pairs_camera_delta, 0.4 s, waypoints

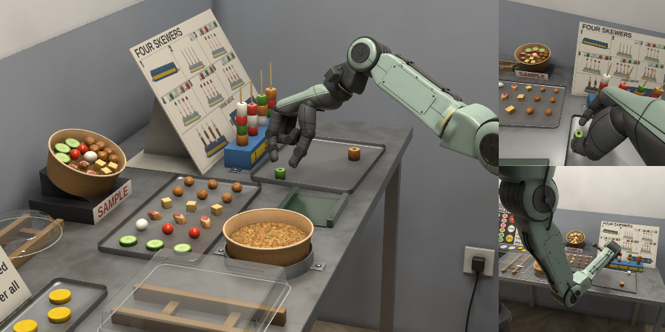R 71 -20 1675, -25 97 4, -77 -22 60, 15, tips 19 32 149, 20 80 150, 8 52 89, -13 49 80. Base. Camera 672, -2 -93 -38

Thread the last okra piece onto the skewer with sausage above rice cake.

position x=-6 y=+20 z=+14 rotation rx=-0.1 ry=-1.0 rz=-0.5 grip=-1 thumb thumb_x=+0 thumb_y=+0 thumb_z=+0 index index_x=+0 index_y=+0 index_z=+0 middle middle_x=+0 middle_y=+0 middle_z=+0 ring ring_x=+0 ring_y=+0 ring_z=+0
